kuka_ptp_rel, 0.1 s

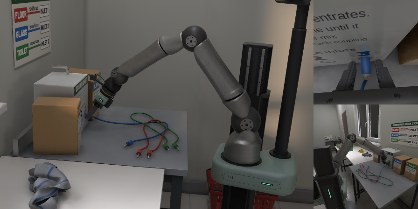R joints 79 31 -12 96 35 22 -41, 86 -660 58, 13 -55 -82, -97 -24 0, 34. Torso joints 333. Base. Camera 1587 113 615, -91 -29 -28, -31 95 6

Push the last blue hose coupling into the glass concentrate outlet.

PTP_REL {A1 0.20, A2 -0.69, A3 0.19, A4 0.42, A5 -0.12, A6 0.35, A7 -0.46}
